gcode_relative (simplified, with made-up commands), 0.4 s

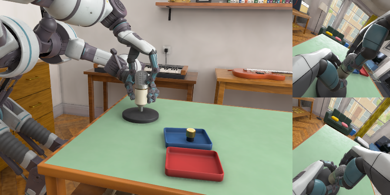R 650 -203 152, 0 -1 -100, 96 -29 0, 39, tips 22 28 153, 30 87 154, 6 87 154. L 648 -202 80, 15 -88 -44, -99 -17 -1, 39, tips 23 -29 153, 31 -88 155, 7 -89 154. Camera 780 -1011 323, -13 95 -29, 99 15 3

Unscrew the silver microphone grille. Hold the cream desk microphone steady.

T1 G91 G1 X-2.4 Y-0.7 Z-0.2 A-0.1 B0.1 C33.3 S24.1
T1 M100 (thumb) -1.6 -6.8 1.4
T1 M100 (index) 0.3 5.0 0.5
T1 M100 (middle) -0.2 2.9 0.4
T2 G91 G1 X0.0 Y0.0 Z0.0 A0.0 B0.0 C0.0 S24.3
